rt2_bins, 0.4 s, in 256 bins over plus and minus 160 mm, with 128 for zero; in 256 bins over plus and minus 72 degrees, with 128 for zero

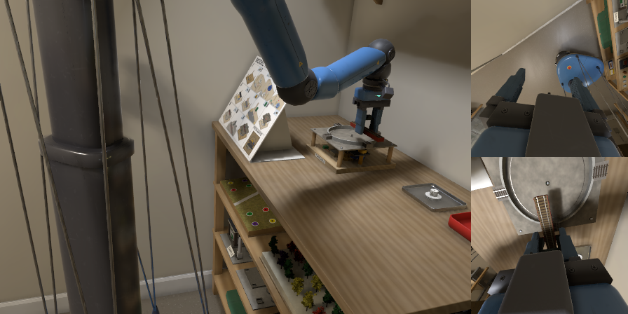R 523 -469 993, 0 0 -100, 64 -77 0, 39. L 338 416 974, 0 0 -100, 0 -100 0, 94. Base. Camera -678 -551 1367, 85 36 -39, 40 -92 4

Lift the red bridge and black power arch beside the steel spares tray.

0 71 93 112 128 128 128 177 128 128 128 128 128 128 0 128 128 128
